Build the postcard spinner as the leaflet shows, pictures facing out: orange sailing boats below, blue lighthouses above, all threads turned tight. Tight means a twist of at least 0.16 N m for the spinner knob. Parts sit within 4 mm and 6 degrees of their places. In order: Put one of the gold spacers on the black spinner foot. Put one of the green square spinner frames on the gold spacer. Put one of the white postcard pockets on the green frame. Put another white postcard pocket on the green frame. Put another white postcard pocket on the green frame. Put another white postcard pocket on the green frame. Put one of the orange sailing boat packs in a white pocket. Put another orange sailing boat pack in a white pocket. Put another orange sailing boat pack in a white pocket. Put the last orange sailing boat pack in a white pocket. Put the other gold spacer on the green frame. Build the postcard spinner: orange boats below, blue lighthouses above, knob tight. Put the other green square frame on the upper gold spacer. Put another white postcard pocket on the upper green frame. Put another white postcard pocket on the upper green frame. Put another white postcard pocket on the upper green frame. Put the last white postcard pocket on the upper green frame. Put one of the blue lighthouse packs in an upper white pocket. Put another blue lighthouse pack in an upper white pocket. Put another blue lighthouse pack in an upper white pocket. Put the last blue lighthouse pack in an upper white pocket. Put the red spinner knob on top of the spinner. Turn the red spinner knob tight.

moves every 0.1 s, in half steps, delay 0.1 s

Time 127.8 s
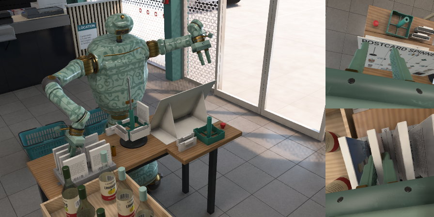C527 R385724559470593477440501580012e357656625 L560660697528588463420500440040e556646780

R500498500
hold
hold
hold
R499478502
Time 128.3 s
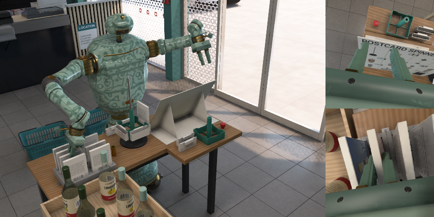C527 R385724559470593477440500580012e357656625 L560660697528588463420500440040e556646780

R499456502
R500438500e497470503
R498432499e498464504
R498422499499494502500
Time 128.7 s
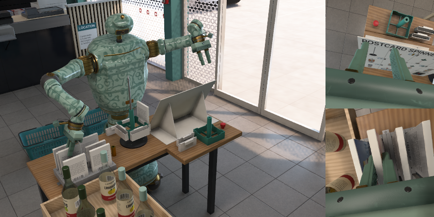C527 R385715559471593477440501580012e356653626 L560660697528588463420500440040e556646780

R497412497499490502500
R496396494500484500500
R497382492500478500500
R503370497499468502500
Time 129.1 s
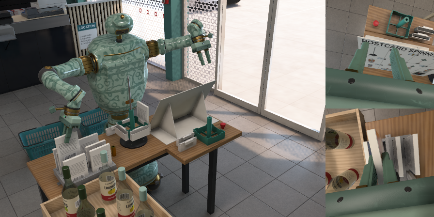C527 R385695557473593474433501574012e355645627 L560660697528588463420500440040e555646780

R517368506499458502500
R542382524500442500500
R567406542500426500500
R590440559500416500500
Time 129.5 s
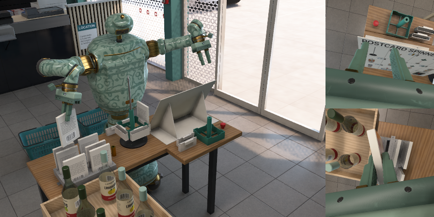C527 R391670560484593466411501545012e353635630 L561660697528588463420500440040e555646780

R610470572500410500500
R617498580500410500500
R616514584503414499500
R613528585503418499500e512506492
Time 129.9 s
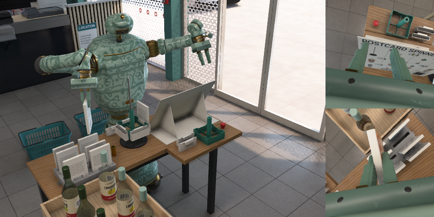C527 R413664575507592462402500483012e351633632 L561660697528588463420500440040e555646780

R613534585503420499500e518506490
R612538587503418499500e526510486
R611538590503416499500e534510483
R609538594503414499500e541510482
